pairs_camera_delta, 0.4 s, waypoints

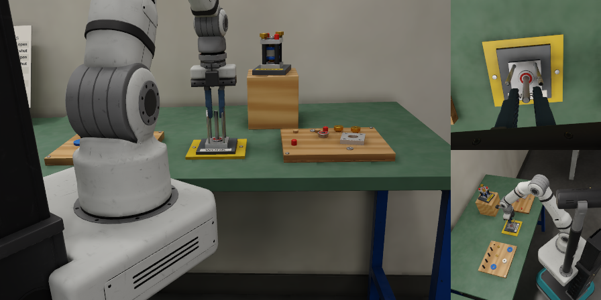R -25 -96 1140, 5 94 33, 100 -2 -9, 19. Base. Camera 383, -4 -94 -33

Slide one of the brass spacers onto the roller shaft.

position x=-32 y=-40 z=-3 rotation rx=-0.7 ry=-0.3 rz=+0.1 grip=+12 | base forward=+0 left=+0 turn_left=+0.0
